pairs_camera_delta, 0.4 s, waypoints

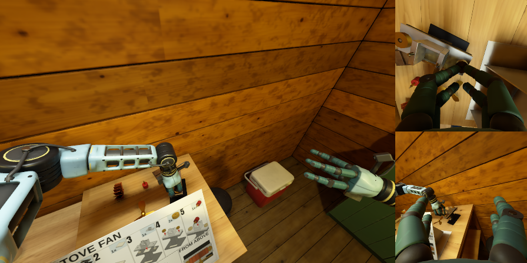R 353 97 430, -76 -35 55, 62 -14 77, 112, tips 19 -66 131, 19 66 131, -19 66 131, -19 -66 131. L -108 253 612, 0 78 62, 58 51 -64, 5, tips 19 12 131, 19 -10 131, -19 -11 131, -19 11 131. Base. Camera 713, 0 -78 -62

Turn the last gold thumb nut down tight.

R: position x=+0 y=+0 z=+0 | L: position x=+14 y=+1 z=-9 rotation rx=-0.3 ry=-41.2 rz=-32.6 grip=+2 thumb thumb_x=+0 thumb_y=-1 thumb_z=+0 index index_x=+0 index_y=-3 index_z=+2 middle middle_x=+0 middle_y=+0 middle_z=+0 ring ring_x=+0 ring_y=+0 ring_z=+0 | base forward=+0 left=+0 turn_left=+0.0
